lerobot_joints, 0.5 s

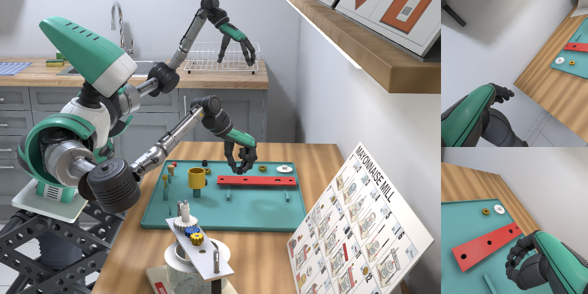R joints 108 53 -70 112 79 -77 32, 559 -124 93, 1 1 -100, 89 45 1, 9, tips 15 35 124, 24 59 125, 6 58 125, -10 43 56, -22 42 51. L joints 117 58 -40 77 82 -111 -3, 529 395 293, 0 1 -100, -94 34 1, 96, tips 15 12 123, 21 -106 124, 4 -106 125, -13 -107 122, -28 -104 102. Torso joints 121. Base. Camera 575 -1439 640, -5 94 -35, 100 5 0
{"right_j1.pos": 108.1, "right_j2.pos": 53.5, "right_j3.pos": -69.8, "right_j4.pos": 111.8, "right_j5.pos": 78.9, "right_j6.pos": -76.7, "right_j7.pos": 32.0, "right_grip.pos": 9, "right_thumb_x.pos": 14.9, "right_thumb_y.pos": 34.6, "right_thumb_z.pos": 123.8, "right_index_x.pos": 24.0, "right_index_y.pos": 58.6, "right_index_z.pos": 125.2, "right_middle_x.pos": 6.0, "right_middle_y.pos": 58.3, "right_middle_z.pos": 125.0, "right_ring_x.pos": -10.1, "right_ring_y.pos": 43.1, "right_ring_z.pos": 56.0, "right_little_x.pos": -21.8, "right_little_y.pos": 41.5, "right_little_z.pos": 51.4, "left_j1.pos": 117.3, "left_j2.pos": 58.5, "left_j3.pos": -39.9, "left_j4.pos": 76.8, "left_j5.pos": 81.8, "left_j6.pos": -111.5, "left_j7.pos": -3.3, "left_grip.pos": 100, "left_thumb_x.pos": 15.1, "left_thumb_y.pos": 12.0, "left_thumb_z.pos": 123.1, "left_index_x.pos": 21.1, "left_index_y.pos": -105.7, "left_index_z.pos": 124.2, "left_middle_x.pos": 4.0, "left_middle_y.pos": -106.2, "left_middle_z.pos": 125.3, "left_ring_x.pos": -12.5, "left_ring_y.pos": -106.9, "left_ring_z.pos": 121.5, "left_little_x.pos": -28.1, "left_little_y.pos": -104.4, "left_little_z.pos": 102.2, "t1.pos": 121.3, "forward.pos": 0.0, "left.pos": 0.0, "turn_left.pos": 0.0}

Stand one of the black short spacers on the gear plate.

{"right_j1.pos": 106.1, "right_j2.pos": 72.4, "right_j3.pos": -60.9, "right_j4.pos": 113.0, "right_j5.pos": 95.2, "right_j6.pos": -78.8, "right_j7.pos": 9.8, "right_grip.pos": 0, "right_thumb_x.pos": 16.2, "right_thumb_y.pos": 44.4, "right_thumb_z.pos": 120.7, "right_index_x.pos": 22.8, "right_index_y.pos": 53.4, "right_index_z.pos": 123.5, "right_middle_x.pos": 5.7, "right_middle_y.pos": 53.6, "right_middle_z.pos": 122.8, "right_ring_x.pos": -10.4, "right_ring_y.pos": 42.7, "right_ring_z.pos": 56.1, "right_little_x.pos": -21.3, "right_little_y.pos": 41.1, "right_little_z.pos": 51.8, "left_j1.pos": 117.3, "left_j2.pos": 58.5, "left_j3.pos": -39.9, "left_j4.pos": 76.8, "left_j5.pos": 81.8, "left_j6.pos": -111.5, "left_j7.pos": -3.3, "left_grip.pos": 100, "left_thumb_x.pos": 15.1, "left_thumb_y.pos": 12.0, "left_thumb_z.pos": 123.1, "left_index_x.pos": 21.1, "left_index_y.pos": -105.7, "left_index_z.pos": 124.2, "left_middle_x.pos": 4.0, "left_middle_y.pos": -106.2, "left_middle_z.pos": 125.3, "left_ring_x.pos": -12.5, "left_ring_y.pos": -106.9, "left_ring_z.pos": 121.5, "left_little_x.pos": -28.1, "left_little_y.pos": -104.4, "left_little_z.pos": 102.2, "t1.pos": 121.3, "forward.pos": 0.0, "left.pos": 0.0, "turn_left.pos": 0.0}
